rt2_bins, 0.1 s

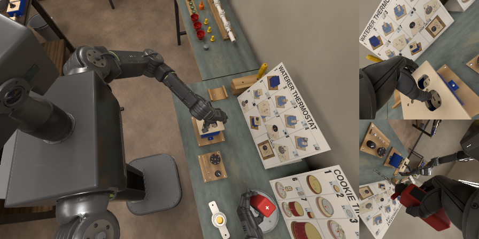R 494 -229 291, 79 56 -26, -58 82 0, 36, tips 19 10 104, 17 59 106, 2 57 106, -10 55 102, -24 83 88. L 482 124 114, -7 5 -100, -100 0 7, 63, tips 13 -3 104, 17 -78 105, 3 -78 105, -11 -78 102, -24 -83 88. Base. Camera 286 -184 953, 3 40 -92, 98 -20 -6

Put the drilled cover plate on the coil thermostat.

0 128 128 128 128 128 128 189 128 128 128 128 128 128 128 128 128 128 128 128 128 128 128 128 128 127 128 128 128 103 128 128 128 128 128 128 128 128 128 128 128 128 128 128 128 128 128 128
